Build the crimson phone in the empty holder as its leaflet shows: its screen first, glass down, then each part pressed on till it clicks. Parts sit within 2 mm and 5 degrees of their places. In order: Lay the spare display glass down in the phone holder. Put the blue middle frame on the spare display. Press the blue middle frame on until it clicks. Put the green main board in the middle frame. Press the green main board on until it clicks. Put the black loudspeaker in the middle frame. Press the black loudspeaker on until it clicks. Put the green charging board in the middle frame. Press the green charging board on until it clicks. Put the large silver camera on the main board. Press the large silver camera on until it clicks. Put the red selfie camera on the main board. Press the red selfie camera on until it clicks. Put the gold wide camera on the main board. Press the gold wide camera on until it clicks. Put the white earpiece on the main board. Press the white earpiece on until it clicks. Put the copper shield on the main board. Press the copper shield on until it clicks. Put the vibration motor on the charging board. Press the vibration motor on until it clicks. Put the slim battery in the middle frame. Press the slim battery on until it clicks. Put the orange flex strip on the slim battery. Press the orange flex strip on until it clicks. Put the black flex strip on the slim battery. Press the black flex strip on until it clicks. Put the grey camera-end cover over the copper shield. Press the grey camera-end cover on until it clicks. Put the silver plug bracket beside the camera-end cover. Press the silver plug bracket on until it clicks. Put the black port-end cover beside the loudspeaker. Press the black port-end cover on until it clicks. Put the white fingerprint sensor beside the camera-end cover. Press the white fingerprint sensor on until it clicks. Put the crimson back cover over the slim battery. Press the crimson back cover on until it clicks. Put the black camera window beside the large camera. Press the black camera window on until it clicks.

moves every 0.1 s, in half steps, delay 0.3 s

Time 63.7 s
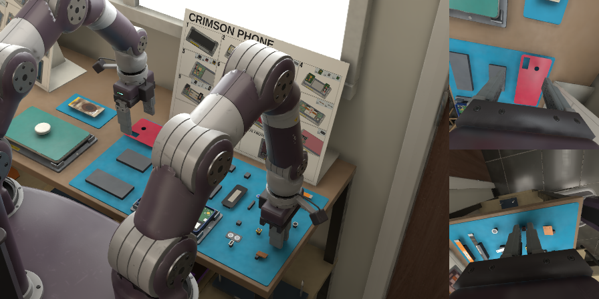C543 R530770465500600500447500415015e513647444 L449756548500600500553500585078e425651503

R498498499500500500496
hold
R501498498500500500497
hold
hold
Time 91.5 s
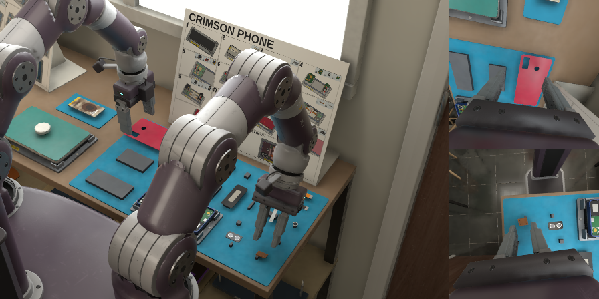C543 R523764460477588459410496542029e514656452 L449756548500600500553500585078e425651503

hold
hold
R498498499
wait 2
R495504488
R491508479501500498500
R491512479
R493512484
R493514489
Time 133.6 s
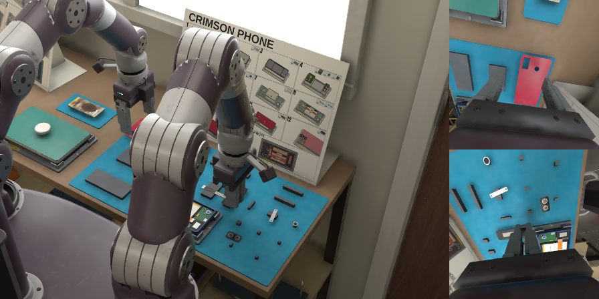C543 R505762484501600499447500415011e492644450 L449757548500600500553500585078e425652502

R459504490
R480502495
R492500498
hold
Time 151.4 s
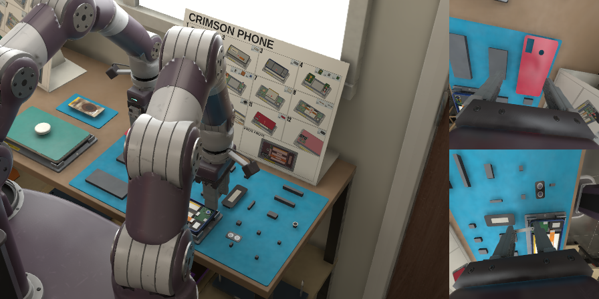C543 R495761487501600499455500410040e488644451 L458756542501600500553500585084e430652499

R417508507501508503500
R439504506501508503500
R459502504
R478502501500504500500
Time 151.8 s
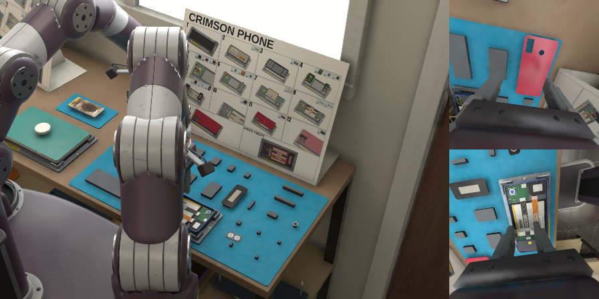C543 R473763489501600499450500414040e473645453 L458756542501600500553500585084e430652499

R492500498500502500500
hold
R501498498
hold
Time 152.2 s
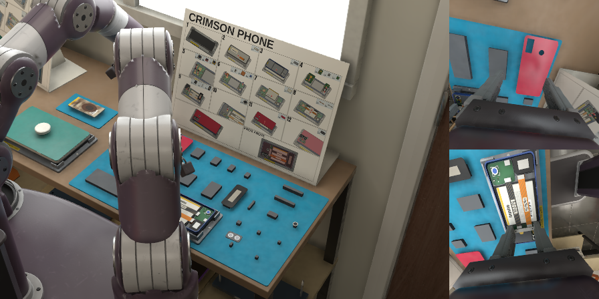C543 R467764490501600499447500415040e470646454 L458756542501600500553500585084e430652499

hold
R501502498500500500504
R502504497
R502506497
hold
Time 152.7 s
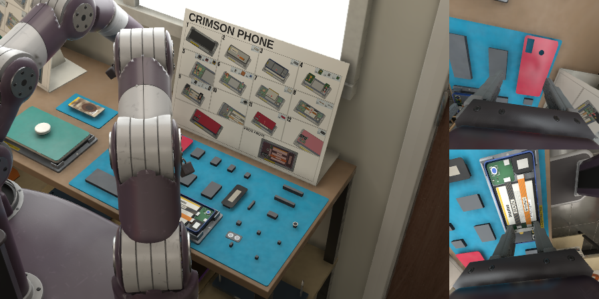C543 R467764490500600499447500415040e470646454 L458756542501600500553500585084e430652499

R501502498
R499502497502500501510
R499502497502500501506
hold
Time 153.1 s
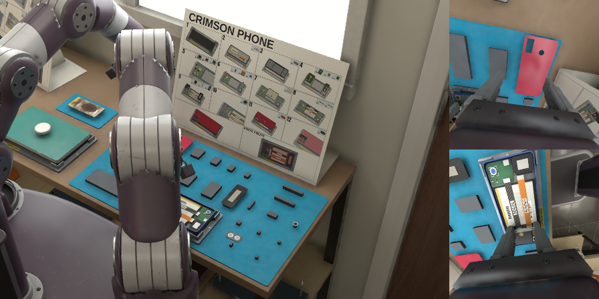C543 R467765490500600499447499415039e470647454 L458756542501600500553500585084e430652499

hold
hold
hold
hold
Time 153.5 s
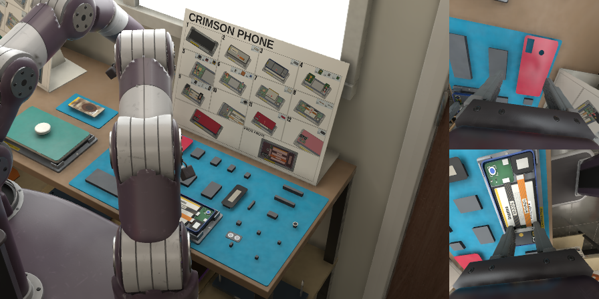C543 R467765490500600500447500415045e470647455 L458756542501600500553500585084e430652499

R501494498
R501490498
hold
R498496499
R498498499500500500460
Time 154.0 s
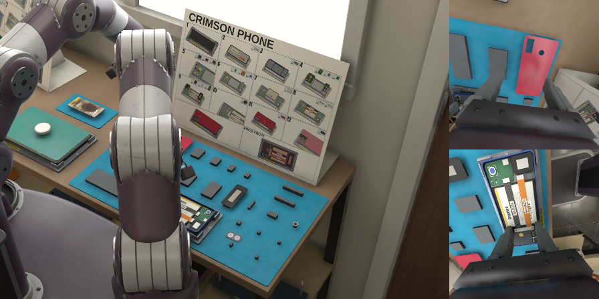C543 R467765490500600500447500415045e470647454 L458756542501600500553500585084e430652499

R498498499500500500460
R501500498500500500460
R501500498500500500489
hold
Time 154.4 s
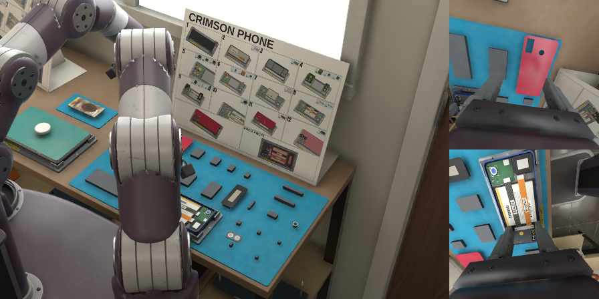C543 R467764490500600500447500415027e470647454 L458756542501600500553500585084e430652499

R499502497
R499504497
R499508497
R501510498
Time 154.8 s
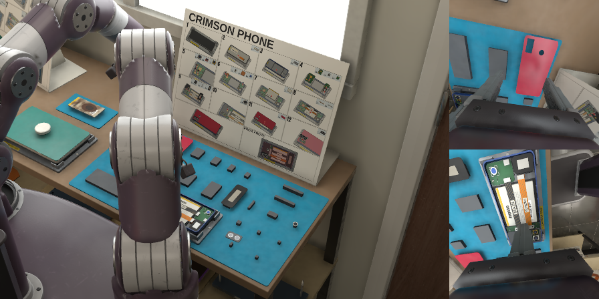C543 R467764490500600500447500415000e470647454 L458756542501600500553500585084e430652499

R501510498
R501512498
hold
hold
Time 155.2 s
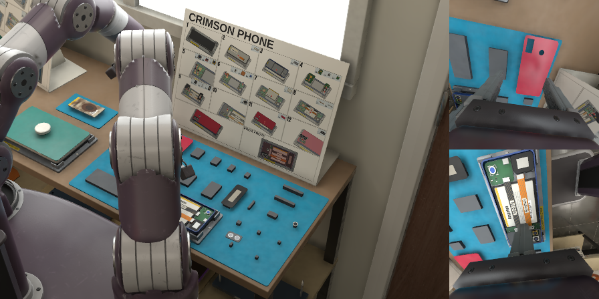C543 R467765490500600500447500415000e470648455 L458756542501600500553499585084e430652499

R499500497
R504488498
R526480503
R551478509500500500540
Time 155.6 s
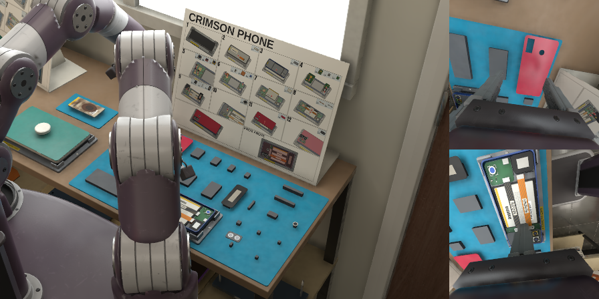C543 R467766490500600499447500415000e470648455 L458757542501600500553500585084e430652499

R578484513500500500540
R598488515501500498540
R607494519501500498539
R605500519
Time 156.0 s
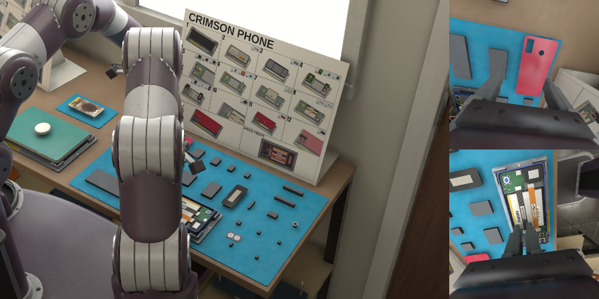C543 R474762491500600499447499415028e473646454 L458756542501600500553500585084e430652499

R597504517
R582506513
R561506510499502497500
R541504505
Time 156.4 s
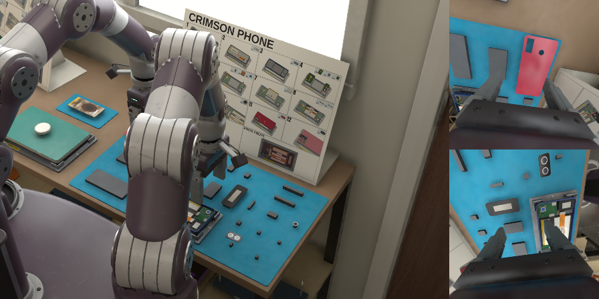C543 R498762496499600500447499415079e488648455 L458756542501600500553500585084e429652499

R520502502
hold
hold
hold
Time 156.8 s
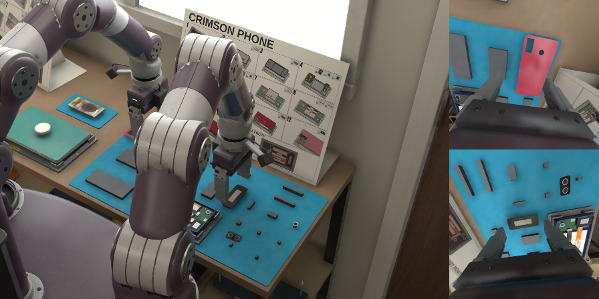C543 R507763497500600499446499416079e494651456 L458756542501600500553500585084e429652499

R499512497
R501524498
R501528498
R499524497
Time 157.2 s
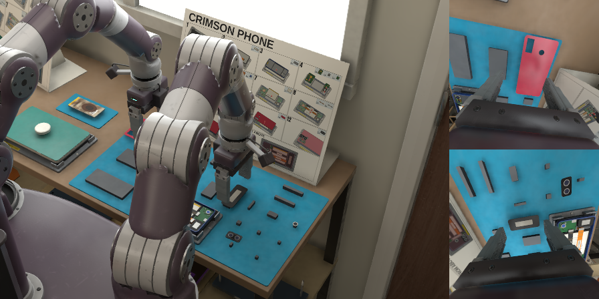C543 R507763497500600499446499416079e494651456 L458756542501600500553500585084e429652499

R499516497
R499510497
hold
hold
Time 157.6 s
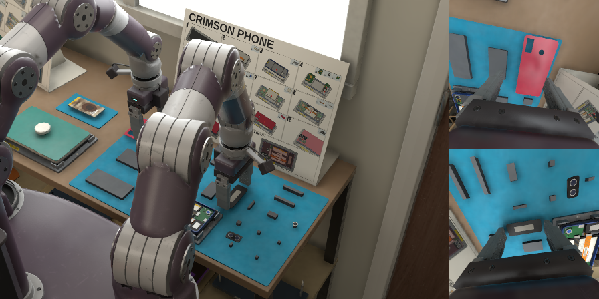C543 R507770497500600499446499416079e494655458 L458756542501600500553500585084e429652499

R500498500502500501497
hold
R499498497500500500497
R499498497
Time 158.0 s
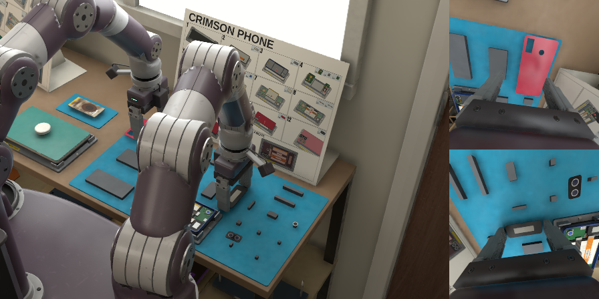C543 R507770497500600499446499416076e495656458 L458756542501600500553500585084e429652499

R498498499500500500497
hold
R499498497500500500497
hold
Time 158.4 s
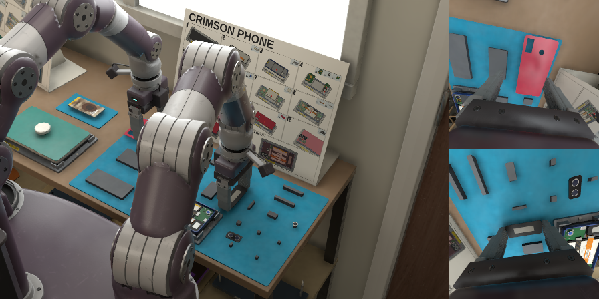C543 R507770497500600499446499416071e495656459 L458756542501600500553500585084e429652499

R501496498
R500478500
R496462495
R482460480
R468470463
R450482443
